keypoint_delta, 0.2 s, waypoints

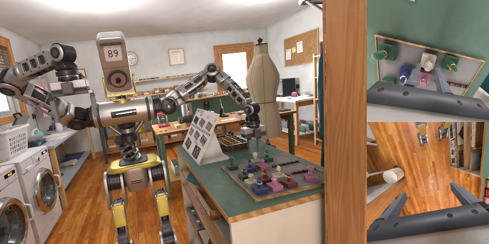R -376 62 726, 0 100 0, 97 0 23, 110. L 313 365 1027, 0 100 0, 98 0 20, 34. Base. Camera 447, -2 17 98, 99 12 0

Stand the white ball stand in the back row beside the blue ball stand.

R500500500 L500520500500500500500500500 B500500500
